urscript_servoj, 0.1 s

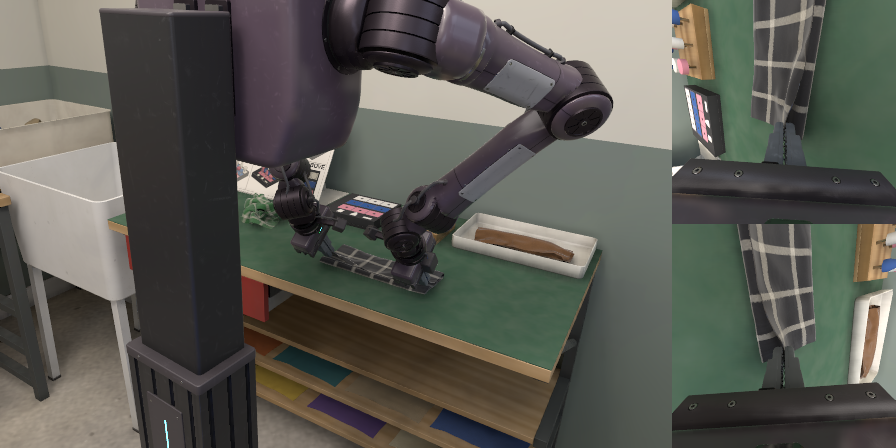R joints 71 33 -138 107 3 -62 34, 415 -123 855, 64 3 -76, 76 3 64, 2. L joints 75 24 -140 108 -19 -66 64, 400 123 854, 64 3 -77, -77 -3 -64, 2. Torso joints 876. Base. Camera -546 -568 1404, 76 53 -38, 58 -81 2
servoj([1.2322, 0.5709, -2.4064, 1.8695, 0.0566, -1.0872, 0.5935]) # right
rq_move(251) # right
servoj([1.3071, 0.4225, -2.4521, 1.8771, -0.3238, -1.1591, 1.1125]) # left
rq_move(251) # left
set_torso([0.876])
set_base([0.000, 0.000, 0.0000])

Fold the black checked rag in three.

servoj([1.2302, 0.5698, -2.4053, 1.8686, 0.0562, -1.0879, 0.5939]) # right
rq_move(245) # right
servoj([1.3068, 0.4193, -2.4550, 1.8763, -0.3204, -1.1640, 1.1127]) # left
rq_move(255) # left
set_base([0.000, 0.000, 0.0003])
